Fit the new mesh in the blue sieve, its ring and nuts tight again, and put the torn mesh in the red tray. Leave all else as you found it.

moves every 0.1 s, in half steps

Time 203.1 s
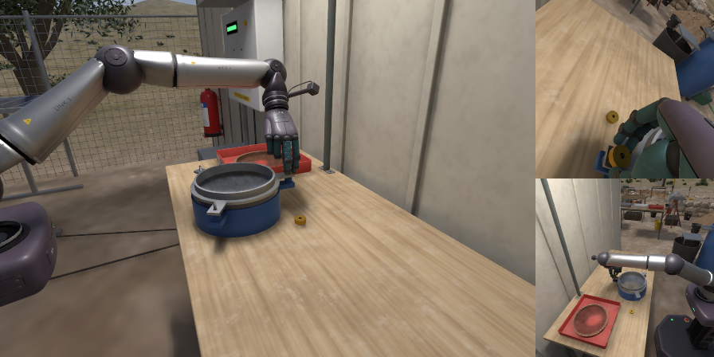C523 R511567423500600500518500402027t513525624i524567626m506568625r490542556l478541551e420507418

R498494500500392500500t501497500i500505500m501504500r500499506l500499503
R498496498500372500500r500499504l501499505
R498498498500362500500i500499500r500500503l500500503e440392423
R496498498498360500500t501500500r500500502l500500503
R496498500500362500500r500500502l500500502
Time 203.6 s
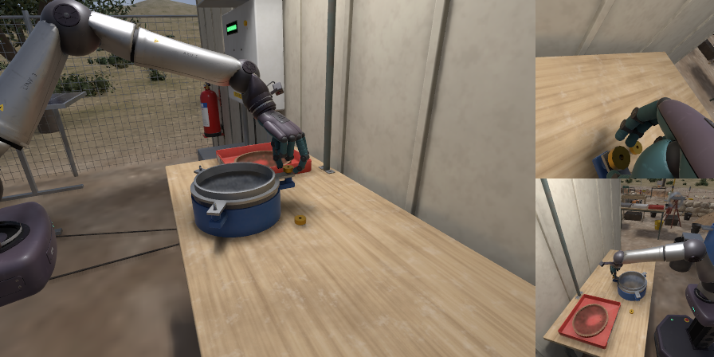C523 R511567423499600500586501450035t514522624i524571626m507572625r490540562l478540557e406486408

R496498500500366500500r500500502
R498496500500374498500r500500502
R500494498502382498500r500500502l500500501
R500494498502386498500
R500496498502386498500l501499501
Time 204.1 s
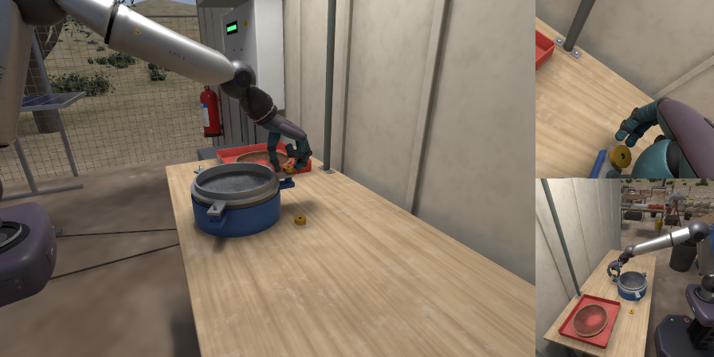C523 R510567423499600499593502536035t515522624i524571626m507572625r490540565l478540559e413477379

R500496498502382498500l501499501
R500496498504376500500
R502494498504368500500
R502494496506362502500
R502496496504358502500
